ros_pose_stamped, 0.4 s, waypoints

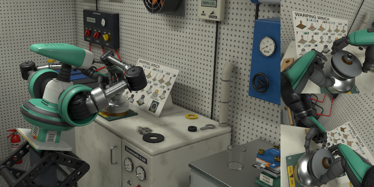R 475 106 985, 7 -6 -100, 77 64 2, 96, tips 14 -14 122, 21 106 124, 4 107 125, -12 100 122, -28 102 104. L 477 174 946, -2 -72 -70, -100 1 2, 44, tips 15 -6 124, 15 -87 125, 7 -43 74, -10 -40 66, -21 -39 60. Base. Camera -661 -1765 1595, 55 78 -29, 82 -58 0
right_pose: {position: {x: 0.4749, y: 0.1060, z: 0.9846}, orientation: {x: 0.426, y: 0.904, z: -0.010, w: 0.043}}
right_gripper: {position: 0.0960}
right_thumb: {thumb_x: 0.0141, thumb_y: -0.0141, thumb_z: 0.1223}
right_index: {index_x: 0.0208, index_y: 0.1063, index_z: 0.1239}
right_middle: {middle_x: 0.0037, middle_y: 0.1075, middle_z: 0.1245}
right_ring: {ring_x: -0.0123, ring_y: 0.1001, ring_z: 0.1217}
right_little: {little_x: -0.0281, little_y: 0.1018, little_z: 0.1036}
left_pose: {position: {x: 0.4772, y: 0.1742, z: 0.9463}, orientation: {x: 0.651, y: -0.652, z: 0.268, w: 0.283}}
left_gripper: {position: 0.0444}
left_thumb: {thumb_x: 0.0147, thumb_y: -0.0059, thumb_z: 0.1241}
left_index: {index_x: 0.0153, index_y: -0.0872, index_z: 0.1251}
left_middle: {middle_x: 0.0065, middle_y: -0.0435, middle_z: 0.0742}
left_ring: {ring_x: -0.0095, ring_y: -0.0401, ring_z: 0.0657}
left_little: {little_x: -0.0213, little_y: -0.0390, little_z: 0.0598}
base: {forward: 0.0000, left: 0.0000, turn_left: 0.000}

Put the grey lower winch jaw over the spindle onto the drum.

right_pose: {position: {x: 0.4748, y: 0.1056, z: 0.9770}, orientation: {x: 0.425, y: 0.904, z: -0.010, w: 0.043}}
right_gripper: {position: 0.0914}
right_thumb: {thumb_x: 0.0134, thumb_y: 0.0022, thumb_z: 0.1264}
right_index: {index_x: 0.0209, index_y: 0.0974, index_z: 0.1265}
right_middle: {middle_x: 0.0041, middle_y: 0.1006, middle_z: 0.1254}
right_ring: {ring_x: -0.0124, ring_y: 0.0991, ring_z: 0.1227}
right_little: {little_x: -0.0280, little_y: 0.1022, little_z: 0.1029}
left_pose: {position: {x: 0.4771, y: 0.1740, z: 0.9464}, orientation: {x: 0.650, y: -0.652, z: 0.268, w: 0.283}}
left_thumb: {thumb_x: 0.0147, thumb_y: -0.0060, thumb_z: 0.1241}
left_index: {index_x: 0.0153, index_y: -0.0872, index_z: 0.1250}
left_middle: {middle_x: 0.0065, middle_y: -0.0435, middle_z: 0.0744}
left_ring: {ring_x: -0.0096, ring_y: -0.0403, ring_z: 0.0653}
left_little: {little_x: -0.0207, little_y: -0.0387, little_z: 0.0594}
